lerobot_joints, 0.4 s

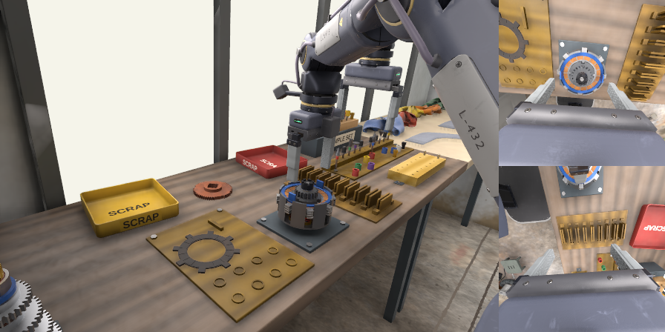R joints -14 25 -6 75 -17 83 -79, 507 -213 215, 0 0 -100, 100 0 0, 110. L joints -30 48 3 68 -20 76 39, 515 -28 136, 0 0 -100, 0 -100 0, 103. Torso joints 429. Base. Camera 167 490 377, 66 -65 -37, -69 -72 4
{"right_j1.pos": -13.9, "right_j2.pos": 25.3, "right_j3.pos": -5.9, "right_j4.pos": 75.5, "right_j5.pos": -17.3, "right_j6.pos": 82.6, "right_j7.pos": -78.9, "right_grip.pos": 100, "left_j1.pos": -29.8, "left_j2.pos": 47.7, "left_j3.pos": 3.3, "left_j4.pos": 68.4, "left_j5.pos": -20.1, "left_j6.pos": 75.8, "left_j7.pos": 39.4, "left_grip.pos": 94, "t1.pos": 429.3, "forward.pos": 0.0, "left.pos": 0.0, "turn_left.pos": 0.0}

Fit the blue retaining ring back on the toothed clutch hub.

{"right_j1.pos": -13.9, "right_j2.pos": 25.3, "right_j3.pos": -5.9, "right_j4.pos": 75.5, "right_j5.pos": -17.3, "right_j6.pos": 82.5, "right_j7.pos": -78.9, "right_grip.pos": 100, "left_j1.pos": -29.0, "left_j2.pos": 49.3, "left_j3.pos": 2.8, "left_j4.pos": 71.0, "left_j5.pos": -20.5, "left_j6.pos": 71.4, "left_j7.pos": 39.8, "left_grip.pos": 82, "t1.pos": 429.3, "forward.pos": 0.0, "left.pos": -0.2, "turn_left.pos": 0.0}
